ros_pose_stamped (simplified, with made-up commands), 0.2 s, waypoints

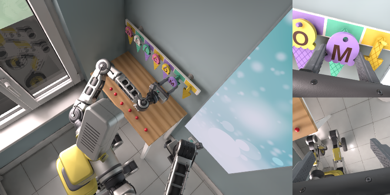R 330 -233 286, 0 0 -100, 0 -100 0, 110. L 558 92 279, 99 12 0, 12 -99 0, 57. Base. Camera 98 -226 1178, 29 32 -90, 84 -54 8
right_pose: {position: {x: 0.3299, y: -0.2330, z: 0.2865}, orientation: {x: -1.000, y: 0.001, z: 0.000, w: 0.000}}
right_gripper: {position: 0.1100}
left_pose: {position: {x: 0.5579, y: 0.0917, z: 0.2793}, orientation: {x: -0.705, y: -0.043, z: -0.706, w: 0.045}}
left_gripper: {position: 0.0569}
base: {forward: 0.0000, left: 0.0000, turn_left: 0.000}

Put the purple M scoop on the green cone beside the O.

left_pose: {position: {x: 0.5589, y: 0.0922, z: 0.2792}, orientation: {x: -0.706, y: -0.043, z: -0.706, w: 0.045}}
left_gripper: {position: 0.0470}
base: {forward: 0.0001, left: 0.0000, turn_left: 0.000}
